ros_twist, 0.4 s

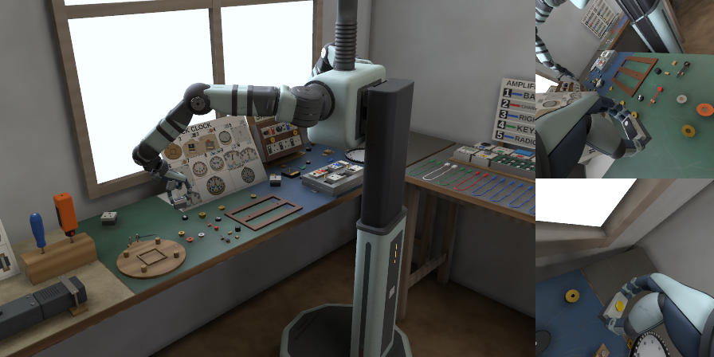R 450 -600 94, 1 0 -100, -2 -100 0, 39, tips 12 13 105, 20 65 105, 6 65 105, -8 34 50. L 465 365 112, -1 0 -100, 34 94 0, 39, tips 13 -13 105, 20 -65 105, 6 -65 105, -9 -36 47. Base. Camera -616 1344 800, 54 -74 -40, -81 -58 -2

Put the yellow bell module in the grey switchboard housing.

right_twist: {linear: {x: 0.000, y: 0.001, z: 0.038}, angular: {x: 0.00, y: 0.00, z: 0.00}}
right_gripper: {position: 0.025}
right_thumb: {thumb_x: -0.003, thumb_y: -0.046, thumb_z: 0.018}
right_index: {index_x: 0.002, index_y: 0.024, index_z: 0.005}
right_middle: {middle_x: 0.001, middle_y: 0.023, middle_z: 0.007}
right_ring: {ring_x: 0.000, ring_y: 0.003, ring_z: -0.006}
left_twist: {linear: {x: 0.000, y: 0.000, z: 0.000}, angular: {x: 0.00, y: 0.00, z: 0.00}}
left_gripper: {position: 0.024}
left_thumb: {thumb_x: 0.001, thumb_y: 0.006, thumb_z: 0.001}
left_index: {index_x: 0.001, index_y: -0.004, index_z: 0.000}
left_middle: {middle_x: -0.001, middle_y: -0.003, middle_z: 0.000}
left_ring: {ring_x: 0.000, ring_y: 0.000, ring_z: 0.000}
cmd_vel: {linear: {x: 0.000, y: 0.000}, angular: {z: 0.000}}
